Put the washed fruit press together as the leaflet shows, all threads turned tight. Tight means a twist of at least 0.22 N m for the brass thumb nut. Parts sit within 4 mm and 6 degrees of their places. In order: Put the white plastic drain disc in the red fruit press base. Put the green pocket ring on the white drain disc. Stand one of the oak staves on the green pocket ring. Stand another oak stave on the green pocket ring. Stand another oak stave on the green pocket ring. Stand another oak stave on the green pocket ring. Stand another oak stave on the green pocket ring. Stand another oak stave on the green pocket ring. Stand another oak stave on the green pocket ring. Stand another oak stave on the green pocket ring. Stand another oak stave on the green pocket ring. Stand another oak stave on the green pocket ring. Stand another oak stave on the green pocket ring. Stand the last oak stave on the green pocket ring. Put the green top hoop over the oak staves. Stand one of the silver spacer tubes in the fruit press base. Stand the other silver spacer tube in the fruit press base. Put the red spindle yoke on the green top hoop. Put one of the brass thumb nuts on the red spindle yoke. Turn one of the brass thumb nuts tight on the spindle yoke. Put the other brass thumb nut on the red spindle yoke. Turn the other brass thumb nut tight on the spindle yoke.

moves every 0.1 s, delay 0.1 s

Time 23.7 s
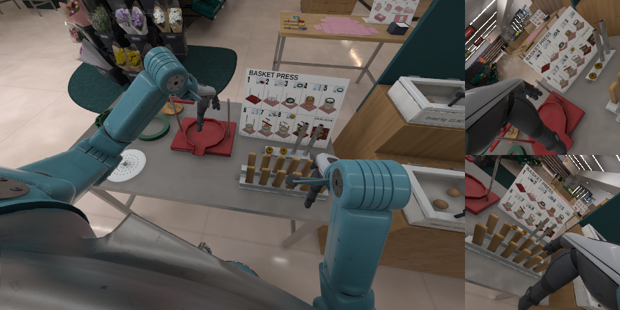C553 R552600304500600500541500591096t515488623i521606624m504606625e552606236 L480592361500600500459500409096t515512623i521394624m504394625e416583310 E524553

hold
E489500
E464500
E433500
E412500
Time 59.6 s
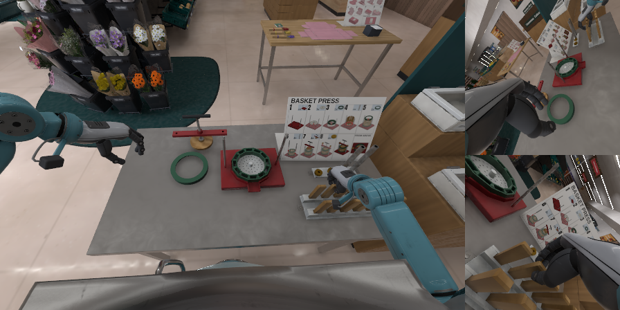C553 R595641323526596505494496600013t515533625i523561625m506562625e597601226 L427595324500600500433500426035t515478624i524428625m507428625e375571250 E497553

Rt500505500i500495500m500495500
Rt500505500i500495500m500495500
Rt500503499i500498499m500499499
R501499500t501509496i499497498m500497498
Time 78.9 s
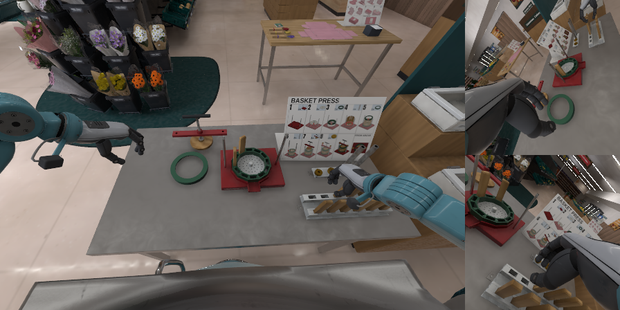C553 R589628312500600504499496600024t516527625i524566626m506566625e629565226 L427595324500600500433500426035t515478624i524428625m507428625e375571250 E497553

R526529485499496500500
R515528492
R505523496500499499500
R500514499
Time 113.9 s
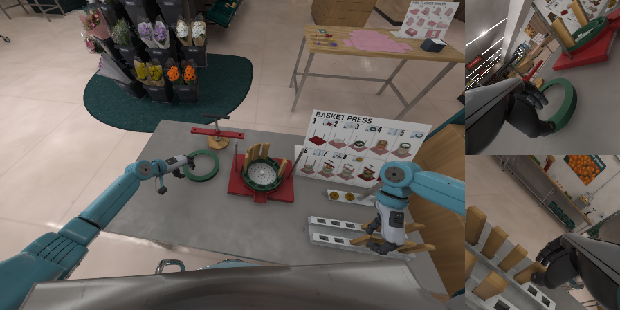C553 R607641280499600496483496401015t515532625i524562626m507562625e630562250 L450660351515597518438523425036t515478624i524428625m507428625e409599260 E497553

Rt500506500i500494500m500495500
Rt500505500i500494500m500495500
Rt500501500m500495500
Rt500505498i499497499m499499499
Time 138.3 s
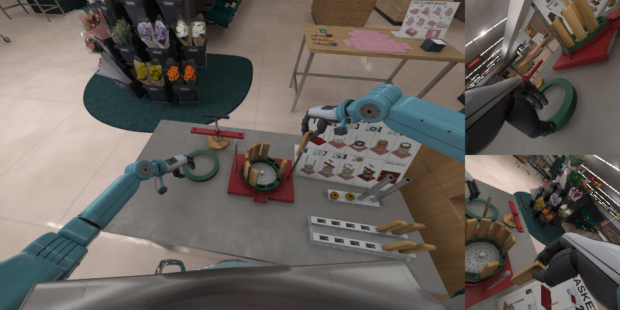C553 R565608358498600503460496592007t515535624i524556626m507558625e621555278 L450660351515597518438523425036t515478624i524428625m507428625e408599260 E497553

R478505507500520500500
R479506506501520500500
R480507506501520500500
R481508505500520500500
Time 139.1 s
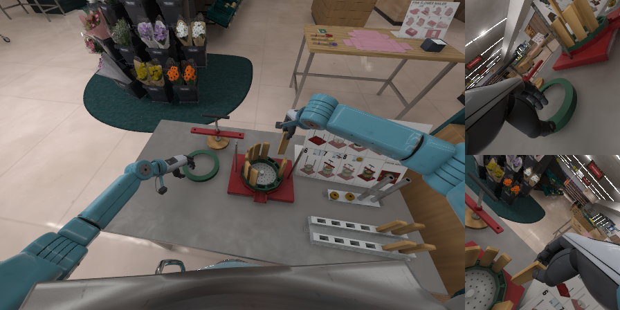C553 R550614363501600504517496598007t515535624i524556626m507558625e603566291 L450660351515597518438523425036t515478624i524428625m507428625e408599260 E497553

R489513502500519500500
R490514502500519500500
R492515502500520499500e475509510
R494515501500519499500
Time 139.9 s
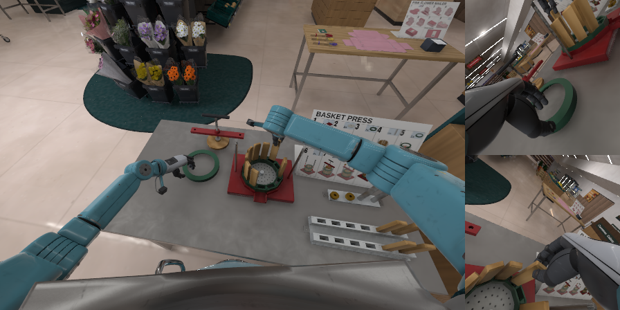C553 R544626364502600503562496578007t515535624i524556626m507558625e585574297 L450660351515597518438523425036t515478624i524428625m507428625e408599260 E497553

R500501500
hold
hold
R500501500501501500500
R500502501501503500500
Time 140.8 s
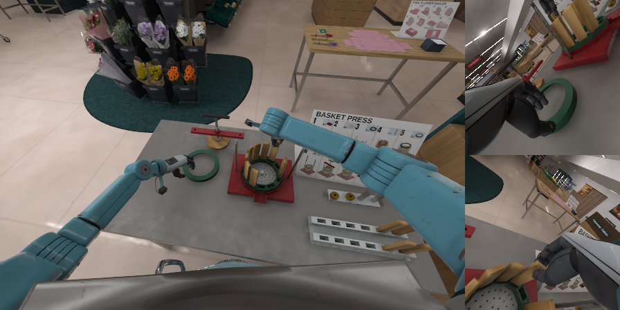C553 R545628364502600504566495575007t515535624i524556626m507558625e584575297 L450660351515597518438523425036t515478624i524428625m507428625e408599260 E497553

R500506500
R499505500
R500505500
R500506500
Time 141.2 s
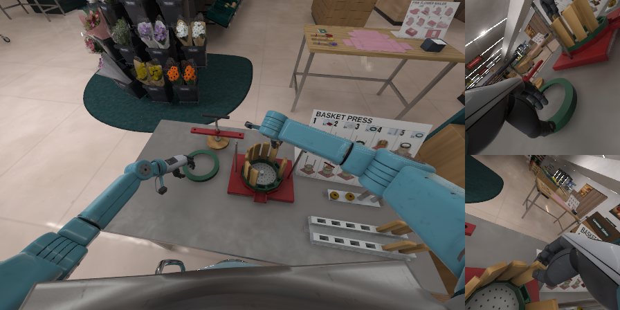C553 R544630364502600504566495575007t515535624i524556626m507558625e583576297 L450660351515597518438523425036t515478624i524428625m507428625e408599260 E497553

R500506500
R500505500
R500505500
R500506500
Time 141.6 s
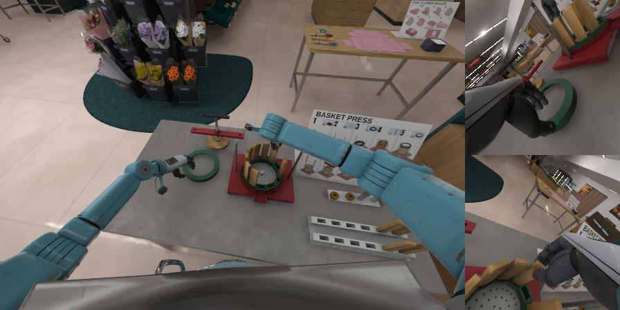C553 R545632364502600504566495575007t515535624i524556626m507558625e583577296 L450660351515597518438523425036t515478624i524428625m507428625e408599260 E497553

R500506500
R500506500
R500504500
R500502500
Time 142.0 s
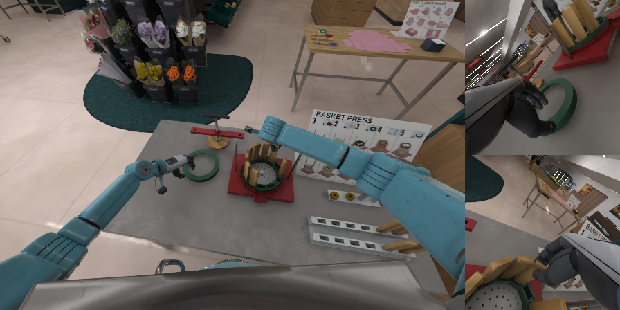C553 R545635364502600504566495575007t515535624i524556626m507558625e582578296 L450660351515597518438523425036t515478624i524428625m507428625e408599260 E497553

hold
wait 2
R499501500e494513492
Re489523486
Re487526483
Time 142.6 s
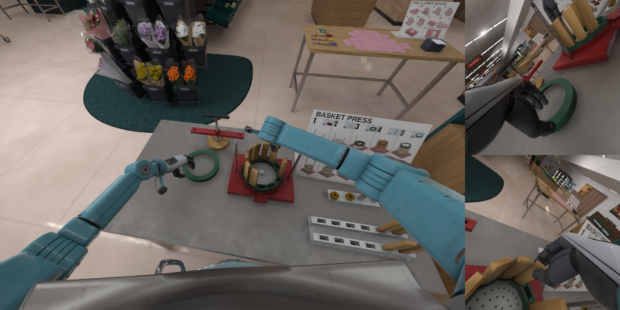C553 R544635364502600504566495575007t515535624i524556626m507558625e580583293 L450660351515597518438523425036t515478624i524428625m507428625e408599260 E497553

Re485524484
Re482522483
Re480521483
Re478520483
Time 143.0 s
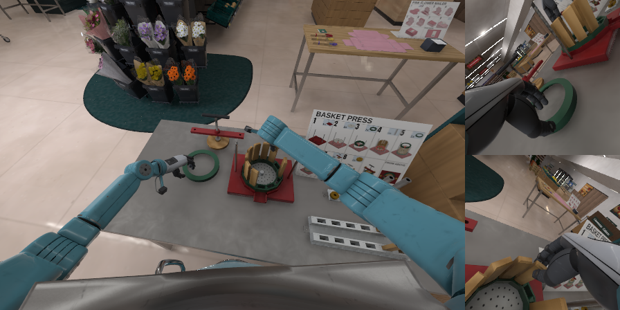C553 R544635364502600504566496575007t515535624i524556626m507558625e573592286 L450660351515597518438523425036t515478624i524428625m507428625e408599260 E497553

Re476518484
Re473515484
Re472513485
Re479509489
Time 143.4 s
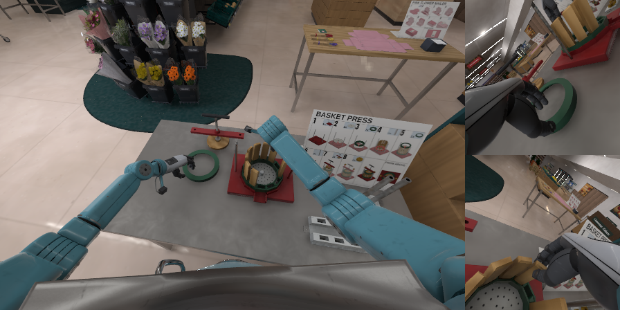C553 R544635364502600504566496575007t515535624i524556626m507558625e562598280 L450660351515597518438523425036t515478624i524428625m507428625e408599260 E497553

hold
R501502500
hold
hold
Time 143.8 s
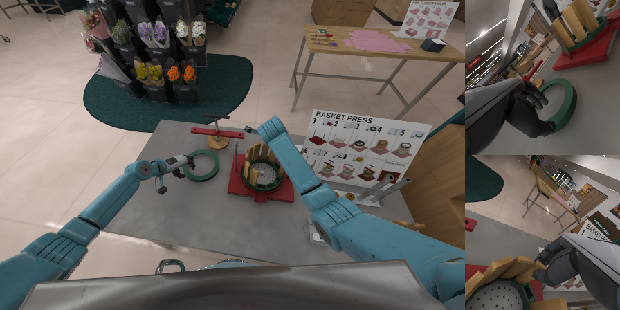C553 R545634364502600504566495575007t515535624i524556626m507558625e560599279 L450659351515597518438523425036t515478624i524428625m507428625e408599260 E497553

hold
R500501500t501507498i500496499m499497499
R500500500t500499500i500499500m500499500e504498502
Ri500501500m500501500
Rt500499500i499502500m500502500
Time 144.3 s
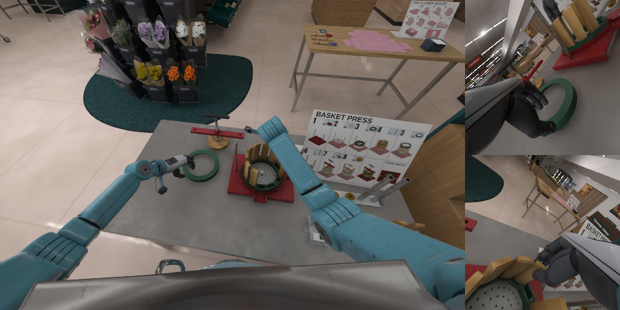C553 R545634364503600504566495575009t515533624i524557626m507558625e561599279 L450660351515597518438523425036t515478624i524428625m507428625e408599260 E497553

Rt500499500i500503500m500503500
R500498500t500498500i500503500m500503500
R500487500t500495500i500507500m500505500e505497505
R501474500500499500500t500497500i500506500e508495507
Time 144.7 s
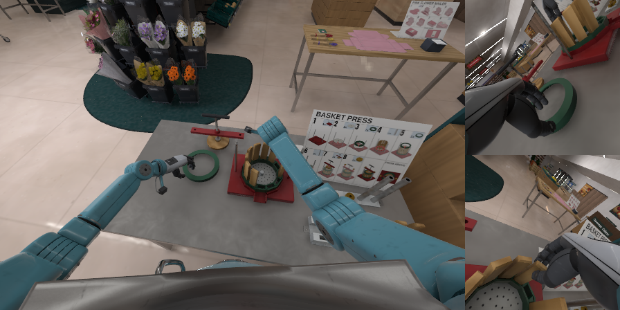C553 R545634364503600504566495575014t515532624i524560626m507561625e562599280 L450660351515597518438523425036t515478624i524428625m507428625e409599260 E497553

R509463498501495502500i500504500e520494506
R520456496502490504500t501499500i500502500e532495501
R534459494503488504500m500501500
R544467492502487504500
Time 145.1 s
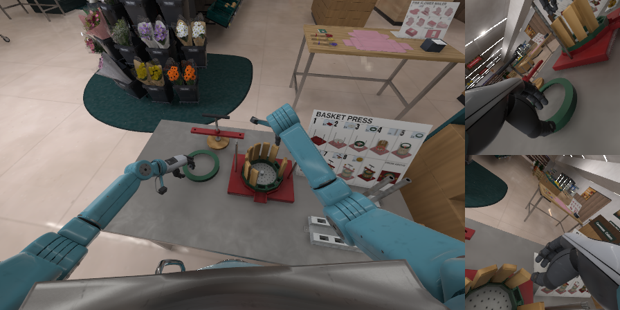C553 R550618363499600507559495581021t515529624i524565626m507565625e574597280 L450660351515597518438523425036t515478624i524428625m507428625e409599260 E497553

R550475488502488505500t500499500
R552482484502489505500
R552488477502490504500
R549494471501491504500
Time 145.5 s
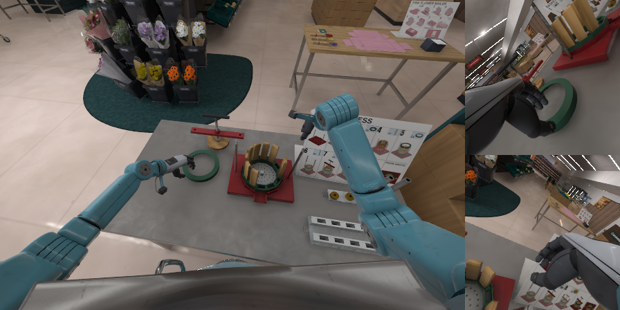C553 R571608357491599509544496590022t515528624i524566626m507566625e592596270 L450660351515597518438523425036t515478624i524428625m507428625e408599260 E497553

R546500466501492503500
R543505462501493503500
R540508460501494503500
R538510459500495502500
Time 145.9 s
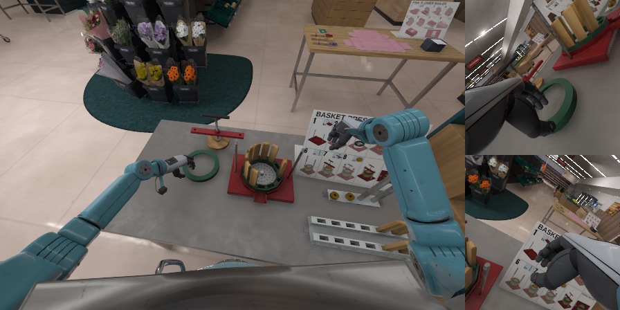C553 R589608342485598510534496594022t515528624i524566626m507566625e606595249 L450660351515597518438523425036t515478624i524428625m507428625e408599260 E497553

R537512458500495502500
R537513458500495502500
R538514458500496502500
R538514458500496502500
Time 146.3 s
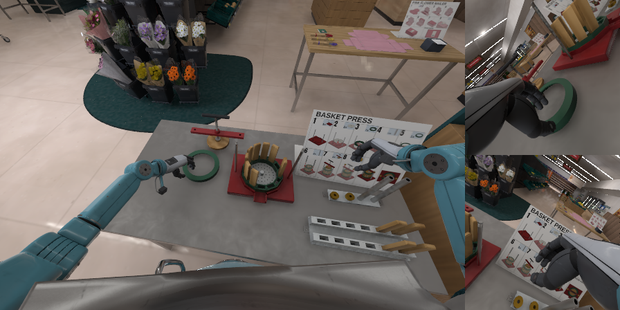C553 R605613325481598509526496596022t515528624i524566626m507566625e610592226 L450660351515597518438523425036t515478624i524428625m507428625e408599260 E497553

R537515458500496502500
R536516459500497502500
R536517459500497501500
R536519459500497501500
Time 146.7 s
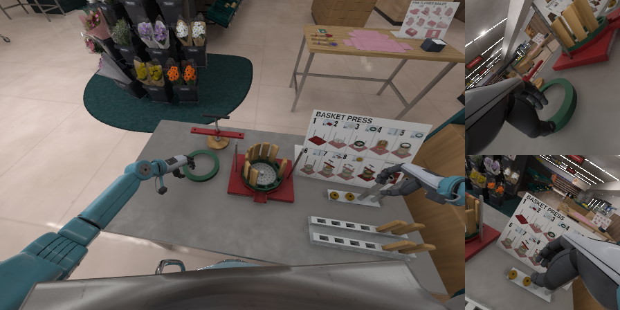C553 R620620307478597509522496598022t515528624i524566626m507566625e607588210 L450660351515597518438523425036t515478624i524428625m507428625e408599260 E497553

R534524462500497501500
R531528466500497501500
R521531477
R510531489499499500500
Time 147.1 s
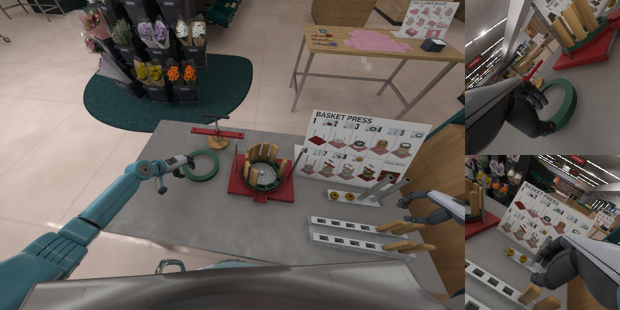C553 R634630292475597509517496598022t515528624i524566626m507566625e605587204 L450660351515597518438523425036t515478624i524428625m507428625e408599260 E497553

R503528496
R501522499
R500513500
hold
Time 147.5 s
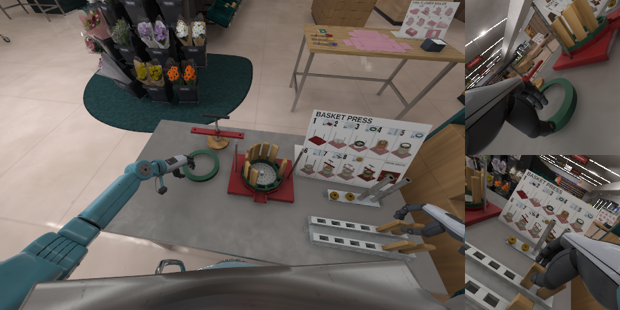C553 R636641290475597508517496599022t515528624i524566626m507566625e603590206 L450660351515597518438523425036t515478624i524428625m507428625e408599260 E497553

hold
hold
R501501500t500505500i500493499m500495500
R501502501
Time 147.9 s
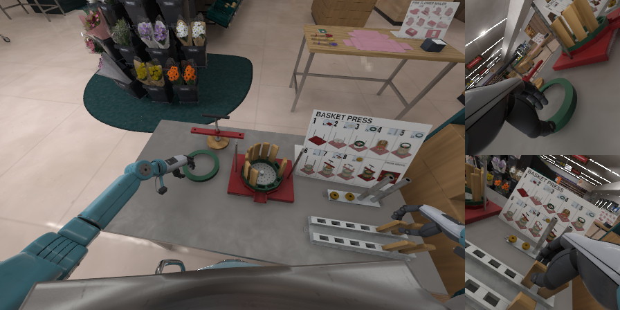C553 R636641290476597507517497599018t515530624i524563625m507563625e603590206 L450660351515597518438523425036t515478624i524428625m507428625e409599260 E497553

R501502501i500494500
Rt500504500i500496500m500495500
R500500500t500504500i500496500m500495500
Rt500504500i500495500m500495500
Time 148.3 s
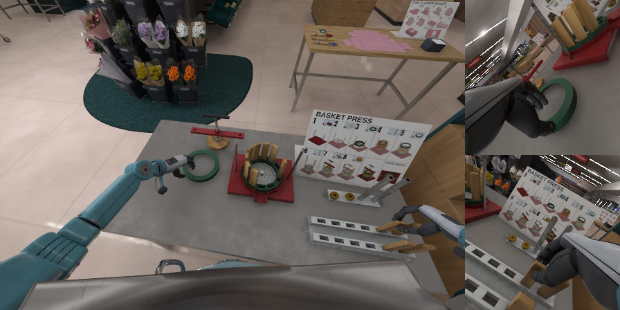C553 R636642290476597508517497599010t515533625i524558626m507559625e603590206 L450660351515597518438523425036t515478624i524428625m507428625e409599260 E497553

Rt500501500i500499500m499499500
R500498500t500507498i499497499m499498499
R500489500t501513495i498495497m499496497
R500478500t502515494i498494497m500494496
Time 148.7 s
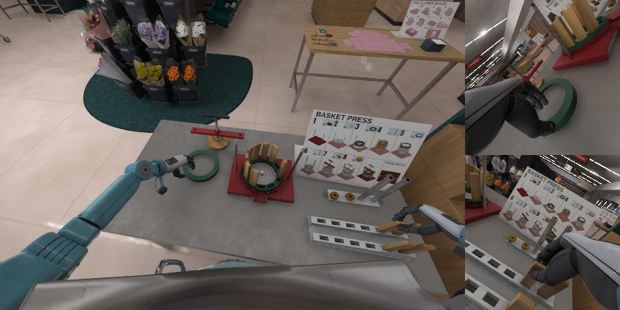C553 R636640290476597508517497599008t515534624i524557626m506558625e603589205 L450660351515597518438523425036t515478624i524428625m507428625e408599260 E497553

R498470501t502514495
R494467502i499492498m500493498
R482469509m499493498
R468473516
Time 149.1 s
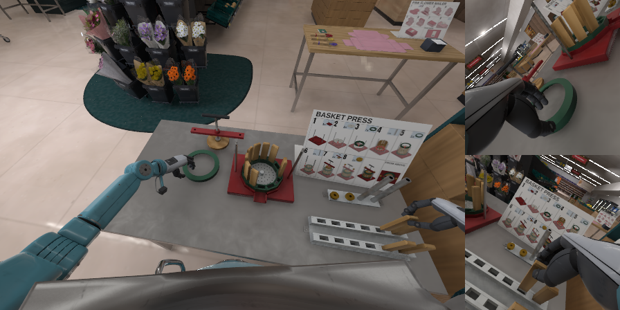C553 R632627292476597508517496598007t515535624i524557626m507558625e605586203 L450660351515597518438523425036t515478624i524428625m507428625e408599260 E497553

R457481521
R453487523
R452491523e494512511
R451493523
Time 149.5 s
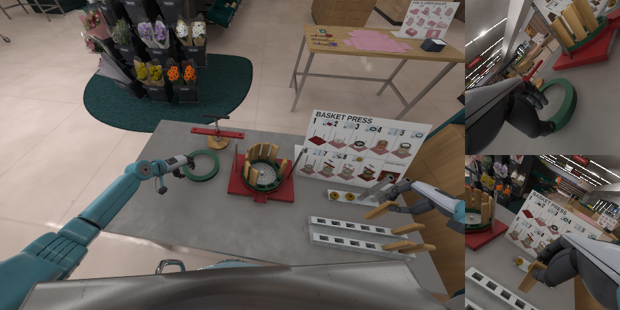C553 R613621301476597507517497599007t515535624i524557626m506557625e604589205 L450660351515597518438523425036t515478624i524428625m507428625e408599260 E497553

R451494523
R451494523
R451495522
R450496522
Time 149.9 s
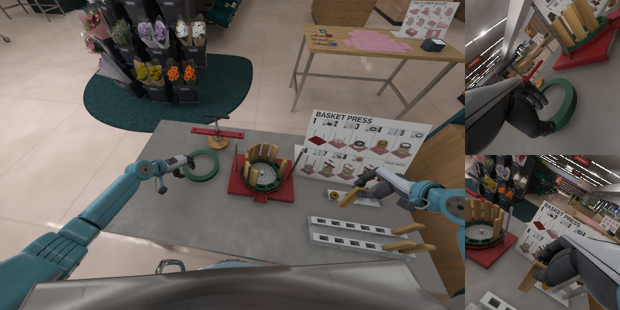C553 R593618311476597508517497598007t515535624i524557626m506557625e602594214 L450660351515597518438523425036t515478624i524428625m507428625e408599260 E497553

R450497521
R449497521e484519532
R449498519e479519533
R449499518e476518533
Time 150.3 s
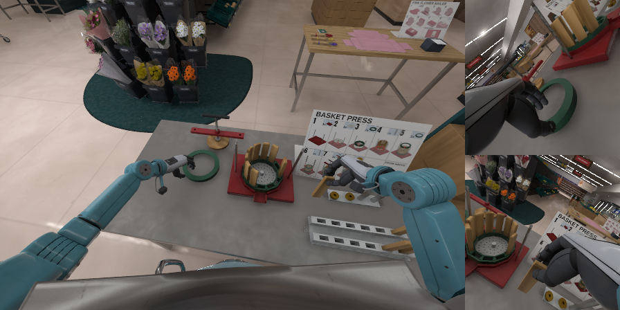C553 R571617319476597508517496598007t515535624i524557626m506557625e596602228 L450660351515597518438523425036t515478624i524428625m507428625e408599260 E497553

R448501516e473516531
R448502515e469514529
R448503514
R448505514
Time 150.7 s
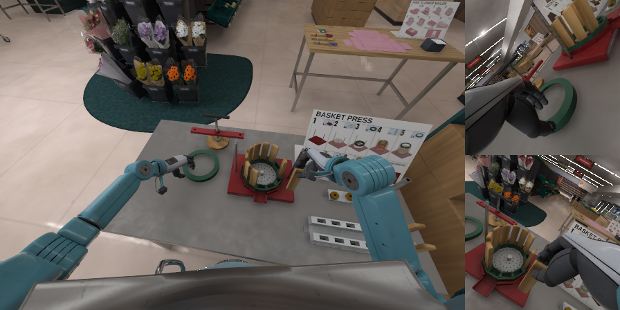C553 R546618327476597508517496598007t515535624i524557626m506557625e583608240 L450659351515597518438523425036t515478624i524428625m507428625e408599260 E497553

R451510512500499500500
R456514510e477504513
R470517507e494500508
R485518503e502499501
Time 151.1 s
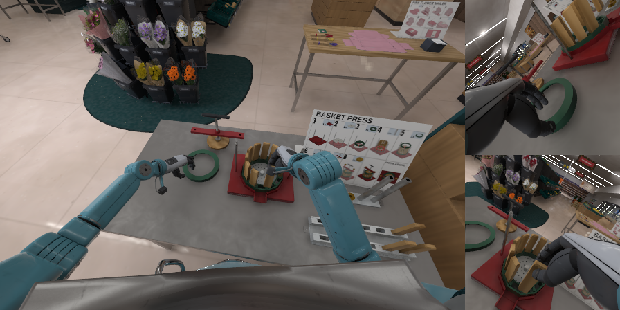C553 R531623330476597507516496599007t515535624i524557626m506557625e574610247 L450660351515597518438523425036t515478624i524428625m507428625e409599260 E497553

R495512501
hold
Rt500513496i498492497
hold
